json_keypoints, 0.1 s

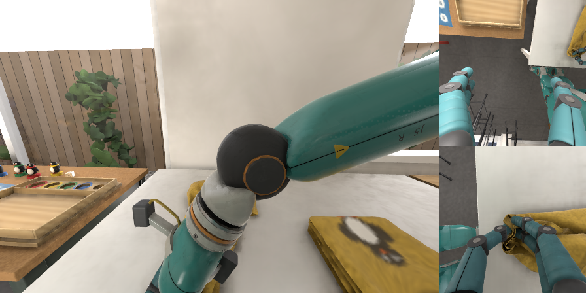R 328 99 52, -6 51 -86, 99 -6 -11, 0, tips 0 -7 146, 12 5 146, -12 5 147. L 322 466 381, 0 0 -100, 0 -100 0, 126, tips 0 75 145, 12 -74 147, -12 -74 147. Base. Head 3 15. Camera 201 5 305, 96 5 -26, 5 -100 0
{"right": {"points": [335.6, 37.7, 154.8, 318.0, 99.2, 52.9, 337.8, 98.0, 50.7], "thumb": [0.0, -7.2, 145.6], "index": [11.5, 4.9, 146.5], "middle": [-11.5, 4.5, 146.6]}, "left": {"points": [321.7, 465.6, 501.4, 321.6, 392.6, 381.3, 321.8, 538.7, 381.5], "thumb": [0.0, 75.1, 145.4], "index": [11.5, -74.1, 146.5], "middle": [-11.5, -74.1, 146.5]}, "base": [0.0, 0.0, 0.000], "head": [0.054, 0.261]}

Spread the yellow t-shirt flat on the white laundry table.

{"right": {"points": [315.0, 38.3, 142.8, 290.5, 98.9, 41.6, 310.1, 97.3, 37.9], "thumb": [0.0, 18.7, 130.5], "index": [11.5, -14.9, 135.6], "middle": [-11.5, -15.7, 135.7]}, "left": {"points": [321.4, 465.8, 501.4, 321.3, 392.9, 381.4, 321.5, 539.0, 381.5]}, "base": [0.1, -0.2, 0.000]}
